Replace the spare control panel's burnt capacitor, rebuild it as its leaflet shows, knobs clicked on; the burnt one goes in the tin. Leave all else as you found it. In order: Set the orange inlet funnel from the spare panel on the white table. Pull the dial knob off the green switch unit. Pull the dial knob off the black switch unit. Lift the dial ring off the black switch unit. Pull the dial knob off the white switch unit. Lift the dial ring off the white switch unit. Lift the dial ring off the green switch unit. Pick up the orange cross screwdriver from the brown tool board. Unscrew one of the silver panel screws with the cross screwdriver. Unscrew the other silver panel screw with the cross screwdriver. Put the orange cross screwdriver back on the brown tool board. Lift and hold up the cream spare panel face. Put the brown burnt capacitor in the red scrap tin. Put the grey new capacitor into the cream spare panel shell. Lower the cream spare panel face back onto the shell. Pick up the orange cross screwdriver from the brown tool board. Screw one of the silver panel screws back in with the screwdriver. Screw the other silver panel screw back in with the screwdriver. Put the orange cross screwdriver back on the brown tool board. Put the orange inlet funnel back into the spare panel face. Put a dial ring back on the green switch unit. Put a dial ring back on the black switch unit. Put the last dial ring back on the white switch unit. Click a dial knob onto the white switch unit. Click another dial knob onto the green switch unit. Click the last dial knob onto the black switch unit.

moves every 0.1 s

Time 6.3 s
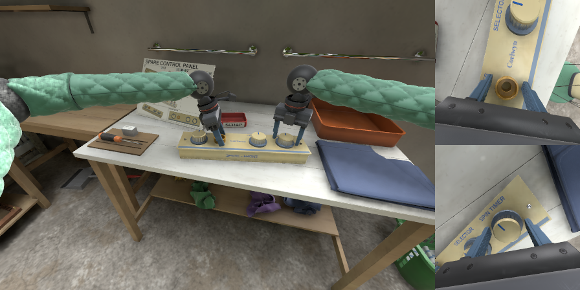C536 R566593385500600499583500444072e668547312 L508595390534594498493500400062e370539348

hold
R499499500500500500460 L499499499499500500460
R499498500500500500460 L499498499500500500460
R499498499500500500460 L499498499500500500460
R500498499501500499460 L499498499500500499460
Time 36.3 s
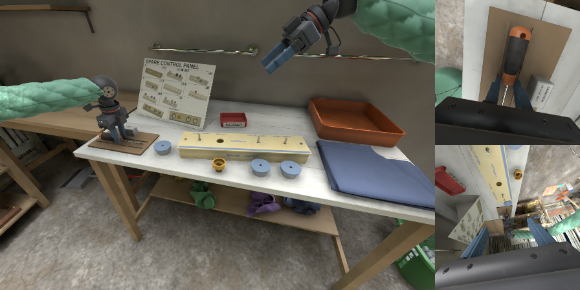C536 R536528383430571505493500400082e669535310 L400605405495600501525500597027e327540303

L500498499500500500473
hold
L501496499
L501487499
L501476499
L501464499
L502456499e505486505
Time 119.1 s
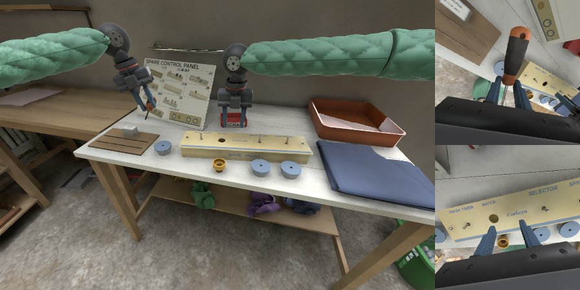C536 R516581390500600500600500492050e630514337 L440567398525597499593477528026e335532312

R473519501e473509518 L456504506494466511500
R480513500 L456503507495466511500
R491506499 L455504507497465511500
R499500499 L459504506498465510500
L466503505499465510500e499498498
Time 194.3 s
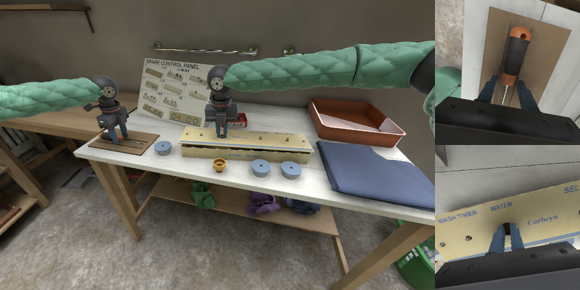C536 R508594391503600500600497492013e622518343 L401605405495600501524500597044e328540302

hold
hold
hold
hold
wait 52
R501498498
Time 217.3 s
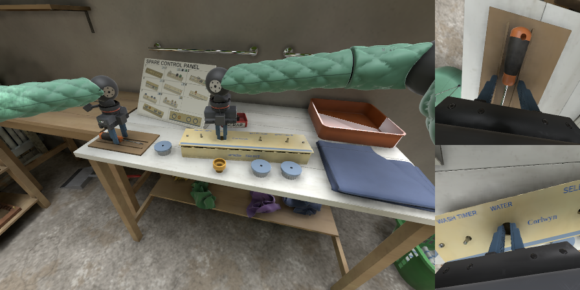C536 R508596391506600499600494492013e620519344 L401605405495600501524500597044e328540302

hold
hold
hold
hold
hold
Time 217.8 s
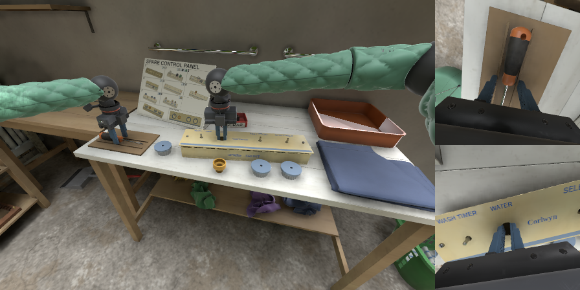C536 R508596391506600499599494492013e620519344 L401605405495600501524500597044e328540302

hold
hold
hold
hold
hold
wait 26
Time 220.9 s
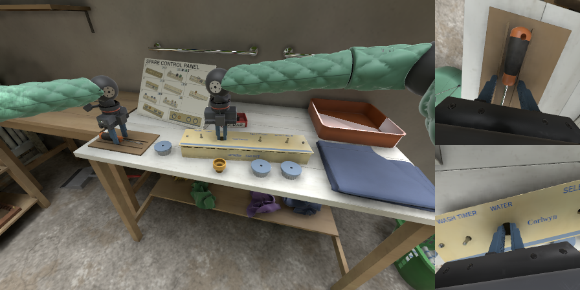C536 R508596391506600499599494492013e620519344 L401605405495600501524500597044e328540302

hold
hold
hold
hold
hold
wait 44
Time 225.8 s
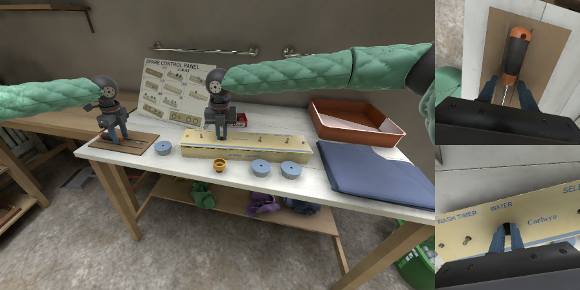C536 R508596391506600499599494492013e620519344 L401605405495600501524500597044e328540302

hold
hold
hold
hold
hold
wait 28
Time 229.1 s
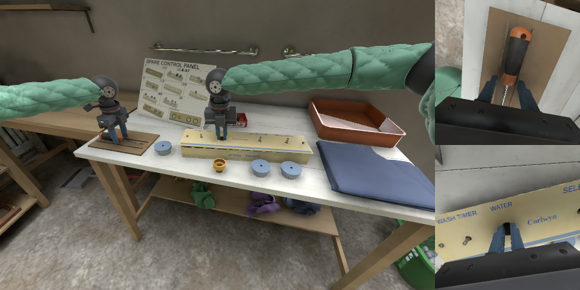C536 R508596391506600499599494492013e620519344 L401605405495600501524500597044e328540302

hold
hold
hold
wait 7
R501496499
R501495499500500499500
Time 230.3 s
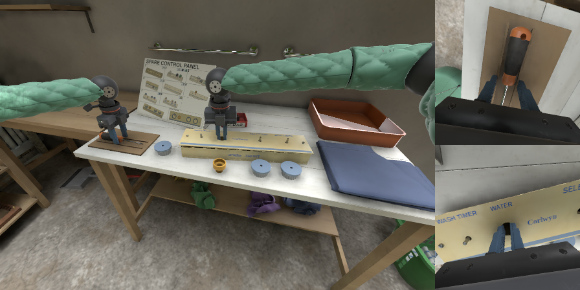C536 R508596391506600499599494492013e620519344 L401605405495600501524500597044e328540302

R501494499500500498500
R500494498
hold
R501497499
hold
hold
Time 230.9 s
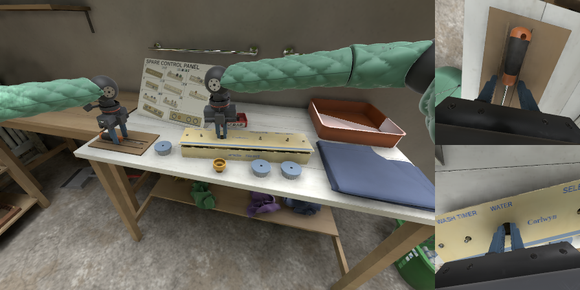C536 R508594391507600499599493492013e620518344 L401605405495600501524500597044e328540302

hold
hold
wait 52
R502498499
hold
R501499499
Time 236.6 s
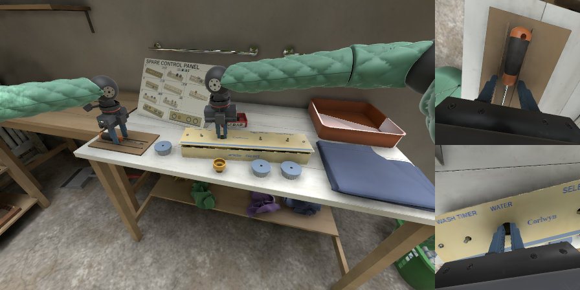C536 R508595391507600499599493492013e620518344 L401605405495600501524500597044e328540302

R501501499
R501501499
R501501499
R501501498
hold
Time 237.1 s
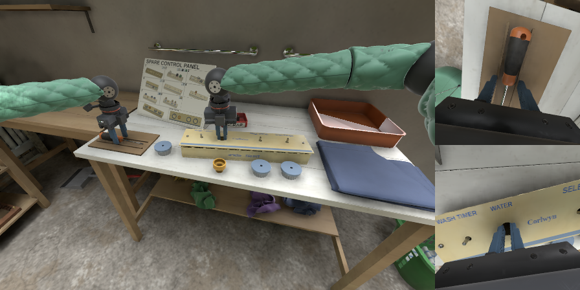C536 R508596391507600499599493492013e620519344 L401605405495600501524500597044e328540302

R501498499
hold
hold
hold
hold
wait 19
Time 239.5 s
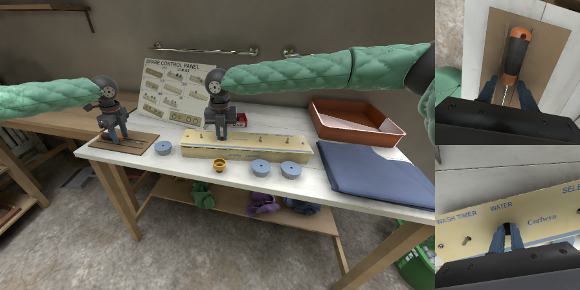C536 R508596391507600499599493492013e620519344 L401605405495600501524500597044e328540302

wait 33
R500498499
hold
hold
hold
hold
hold
hold
hold
hold
hold
hold
hold
hold
hold
hold
hold
hold
hold
hold
hold
hold
hold
hold
hold
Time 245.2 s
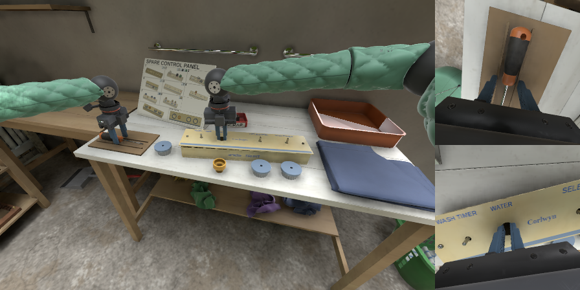C536 R508596391507600499599493492013e620519344 L401605405495600501524500597044e328540302

hold
hold
hold
hold
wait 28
R501498500
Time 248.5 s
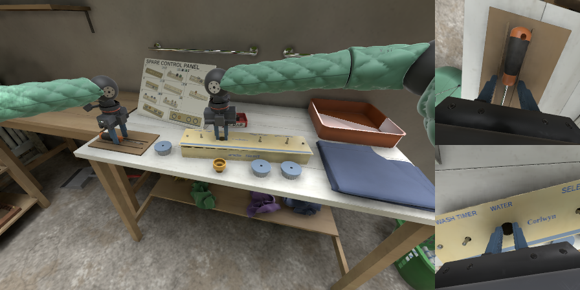C536 R508596391507600499599493492021e620519344 L401605405495600501524500597044e328540302

hold
hold
R501499499
R501500499500500499500
R501501499
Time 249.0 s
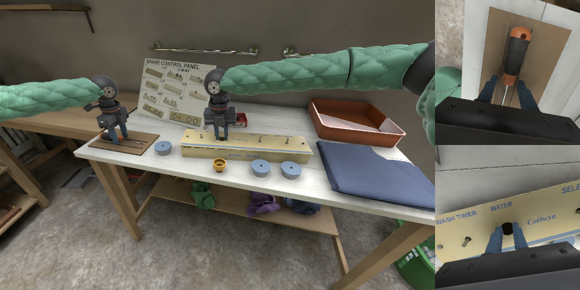C536 R508597391508600499599492492021e619519345 L401605405495600501524500597044e328540302

R501500499
R501500499e495500502
Re495500502
hold
hold
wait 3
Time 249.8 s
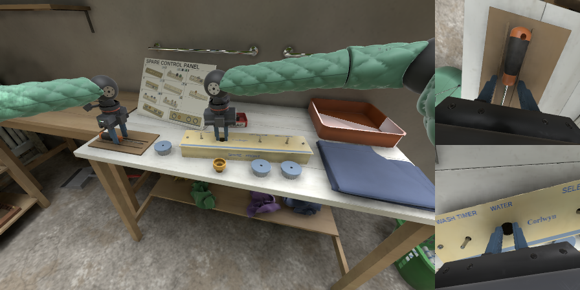C536 R508597391508600499599492492021e619518344 L401605405495600501524500597044e328539302

hold
hold
hold
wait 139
R501498499500500499500
R500499499
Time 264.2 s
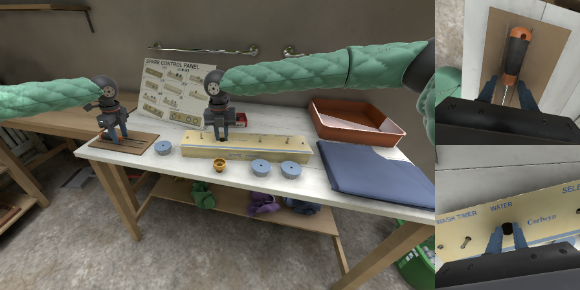C536 R508597391509600499599491492021e618518345 L401605405495600501524500597044e328539302

R500500499
R501500499
hold
hold
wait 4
R501498499501500500490 L501498499500500500460
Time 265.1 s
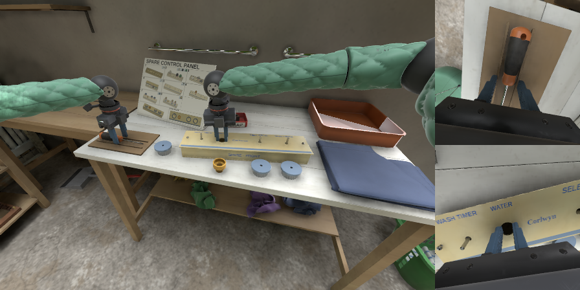C536 R508598391509600499599491492021e618518345 L401605405495600501524500597044e328539302

R501498499501500500490 L501498499500500500460
R501499499500500500490 L501498499500500500464
R501499499500500500495
R501499499500500500495
hold
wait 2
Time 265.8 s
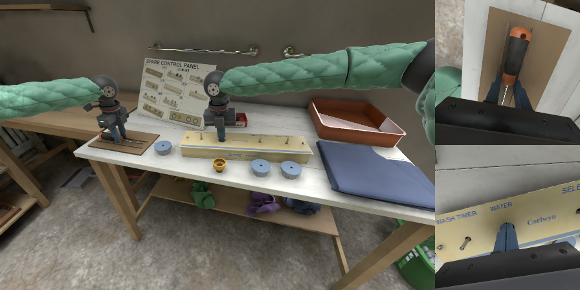C536 R508598391509600499599491492000e618518345 L401605405495600501524500597026e328539303

R500492499 L501487499e504494505
R499484499 L501475499
R500476498 L501463498
R501470498 L501456498
R505460498500502500500e500485495 L504446499e506484506
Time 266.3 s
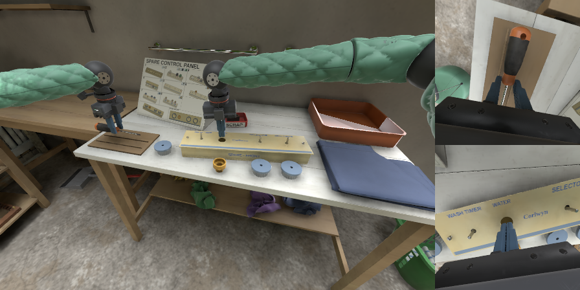C536 R508589391509600499599491492000e619514343 L401591404495600502524500597026e328535302

R509454497501505502500e506482491 L509443498500501500500e509480508
R512459496501514508500e518490487 L518452496500507499500
R514468496501524514500e529499484 L526467494499515497500
R518468496500530517500 L532480494499525494500
R520465494498532518500 L534487494500532491500
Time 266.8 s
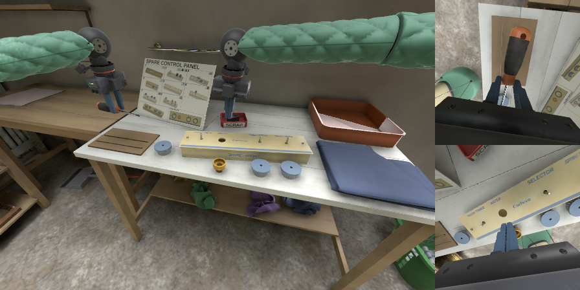C536 R514569390492600500592508461000e632508334 L411570403500600501544499590026e331528305

R522463493496532519500e541506474 L539491492501536490500
R522462493494531519500e539506473 L545492491502536490500
R522462493492531519500e536508474 L548491491503535490500
R523462494490530519500e534509473 L550491491504536490500
R524461494488529519500e532510473 L550491490506536489500
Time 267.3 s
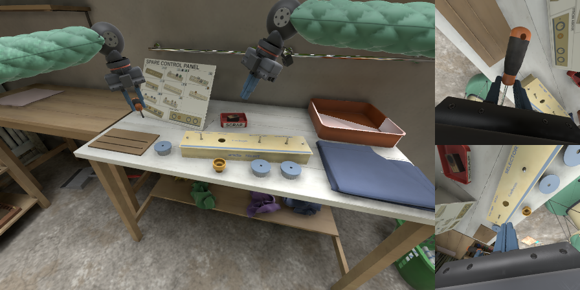C536 R525549387459591504547525415000e654510317 L435566399519598499589483543026e335529311

R523462493486528519500e529511474 L548491491507534489500
R522462493484526519500e526510476 L547491491509534489500
R521464494484523518500e523511478 L549491491511535489500
R517471495487518515500e516509484 L548491491511533489500
R513478496489514512500e512508488 L548491491512533489500
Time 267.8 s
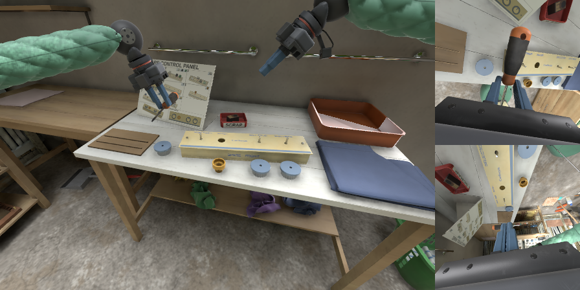C536 R536531384433574506499507400000e668514302 L460562395537593498590464477026e341531320

R507487498493507507500 L548491491514533488500
R503495499 L547491491515532488500e518511522
L547491491516531488500e519510522
L548490490518531488500e520513523
L547489490519530488500e522515524
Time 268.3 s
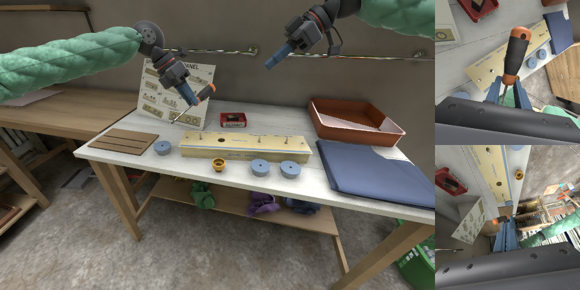C536 R538528384429571506492500400000e670515300 L486558390554584496550464422026e349536330

L547490491520529488500e523516524
L547490491521528488500e523516523
L543491491520525489500e523518522
L537492492518521490500e521516519
L529493494515517492500
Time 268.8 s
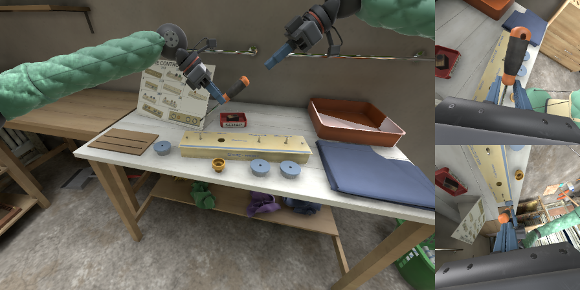C536 R538528384429571506492500400000e670515300 L510554386568573495500492400026e360543341

L515495496509509495500
L505498498503503498500
hold
L499498499
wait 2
L498498499
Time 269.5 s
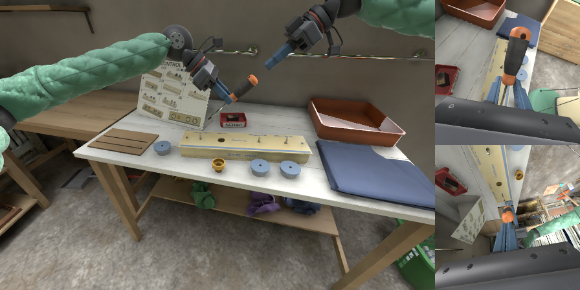C536 R538528384429571506492500400000e670515300 L514553385570571494492500400026e362544343

R498498499 L497499499
hold
hold
hold
R500499498500500500540
R500499498500500500540
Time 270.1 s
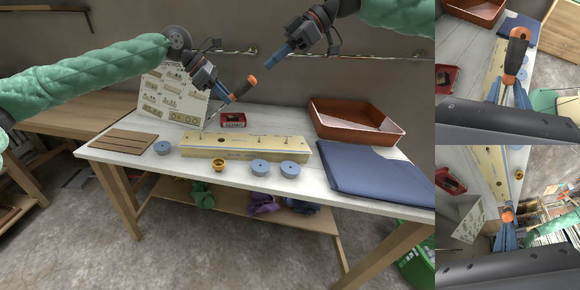C536 R538528384429571505492500400000e670515300 L513553385570571494492500400026e362545342

R499498499500500500540
R499498499500500500540
R499499499500500500524
hold
R498500499
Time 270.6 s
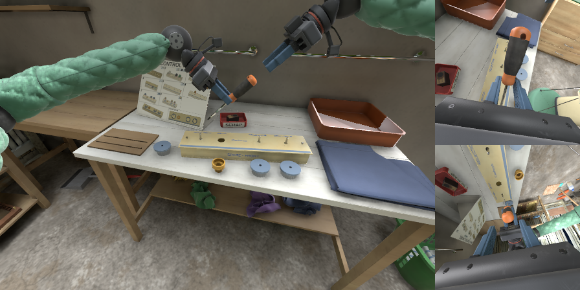C536 R537528384429570505492500400050e670515300 L513553385570571494492500400026e362545343

R490508499501501500500
R481518499
R474525500e488503518
R470529501e485503521
R467530501e483505524
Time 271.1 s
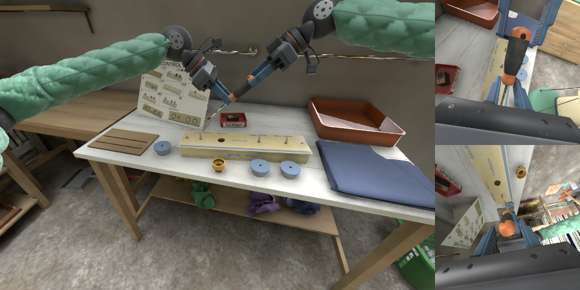C536 R526540384429571506491500400050e666516306 L513553385570571494492500400026e362544343

R470528502e483505523
R477521501e485505520
R484514500
R489509499
R493507499
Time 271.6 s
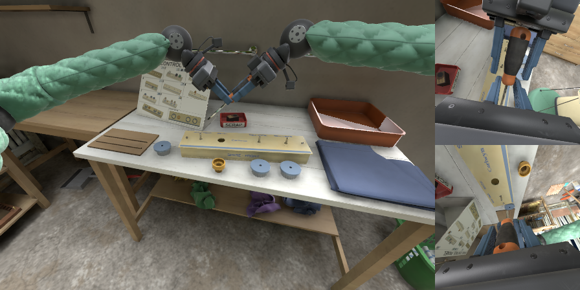C536 R516550385429571506491501400050e661517313 L513553385570571494492500400026e362545342

R496503500 L500498499
hold
hold
hold
R499499499500500500460
R499499499500500500460
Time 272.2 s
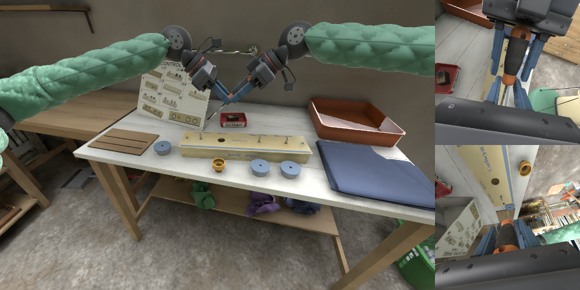C536 R515551385429570507491501400037e660517314 L513553385570571494492500400026e362544342

R499500499500500500460
R499500499500500500467
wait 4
L501497499500500499518
hold
hold
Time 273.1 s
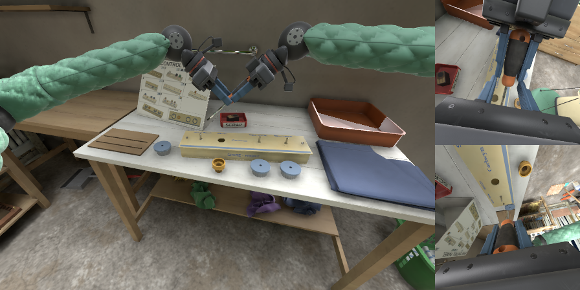C536 R515551385429571506491501400033e660518314 L513553386570571494492500400044e362545342

hold
L494492499
L482481500
L468473501
L455470502e479497482
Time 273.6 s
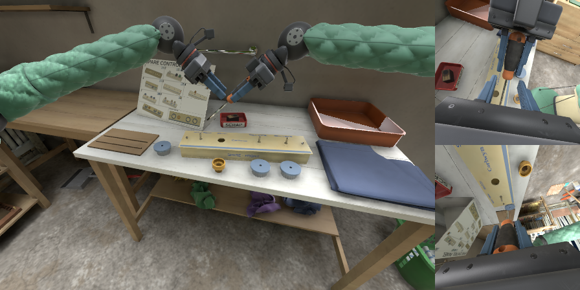C536 R515551385429570507491501400033e660517314 L506547386570571495492500400044e357544339

R496498499503496498500 L446477504e473499476
R491499501509490494500 L441490505e469508472
R484501503515483491500 L439499505e470512471
R480501504519477488500e472493525 L439502505e473511469
R475501504523469485500e464491530 L438502505e474510468
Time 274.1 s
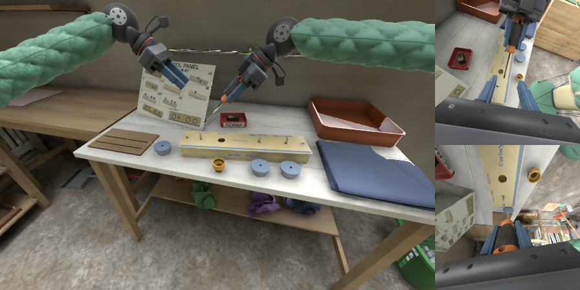C536 R509552387437578505516520403033e653515320 L475542389571571495492500400044e340546322

R472500504525463483500e457491533 L439501504e477509470
R470501505524459482500e451492534 L439500503e479509472
R470501505523456481500e448493533 L441501504e482508474
R470501505520454482500e445494532 L446501504e485506477
R469501506518452482500e442495531 L451500503e488505481
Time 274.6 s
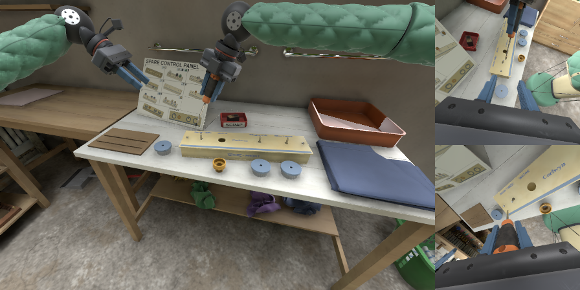C536 R493553390464593502585534460033e628508336 L442543392571570494492500400044e328549304

R470501506514452482500e441496528 L467500502e494504489
R471500505511451482500e439498525 L486499501
R475499504507455485500e445499520
R480500503504460487500e451501517
R485501502502467489500e459504514 L502497498
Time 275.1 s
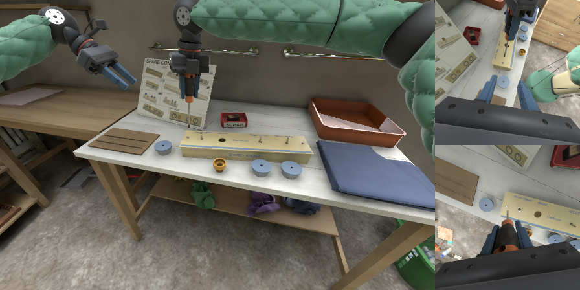C536 R479554393492600500589507544033e601506347 L434544392571571494492500400044e326550300

R488504501501477492500e468507511
R491511501501486495500e477510509
R495521501501494498500e487514508
R498520500e493514507
R500510499e494509505
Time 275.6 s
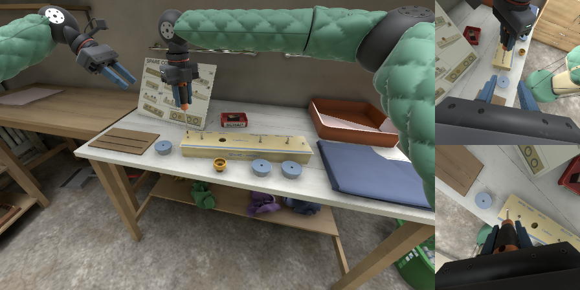C536 R474562394501600501577499564033e593509350 L434543392571571494492500400044e326550300

R500500499500500501500
hold
hold
hold
hold
R503498499 L503498499
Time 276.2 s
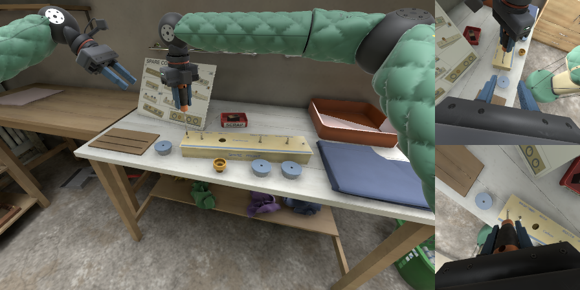C536 R474563394500600500577500564033e593509350 L434543392571571494492500400044e326550300

hold
hold
R501498498
hold
hold
R501501498
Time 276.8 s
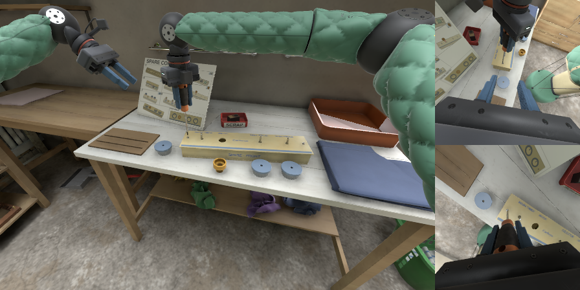C536 R474562394500600500577500564033e594509350 L434543392571571494492500400044e326550301

R501503497
R501505498
R501506499500504500500
R501504499500523500500e493499501
R501501499500543500500e492490498
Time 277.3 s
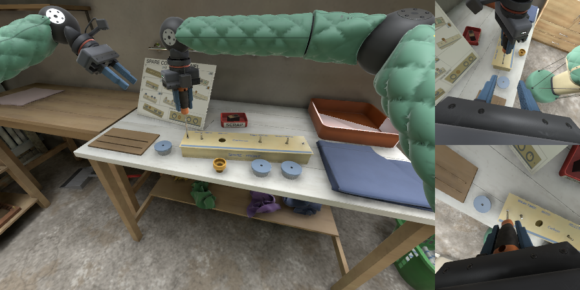C536 R474565394500600500589500545033e594509350 L434543392571571494492500400044e326550301

R500501499500554500500
R500501499500556499500e490487497
R500501499500556500500e489485496
R501501499500556500500e490484495
R501501499500556500500
